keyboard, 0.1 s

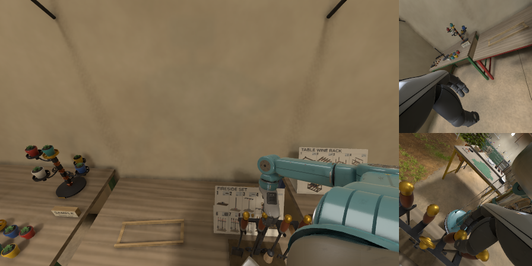R 264 625 372, 1 98 19, -7 19 -98, 23, tips 15 26 125, 21 65 125, 4 62 126. L -373 722 -299, 0 100 0, 65 0 -76, 49, tips 15 -15 124, 21 -79 126, 4 -79 125. Base. Head -41 33. Camera 1705, 0 54 84, 100 0 0

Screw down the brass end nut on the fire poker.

R> x17 thumb 0 3 -1 index 0 -2 -1 middle 0 -1 0
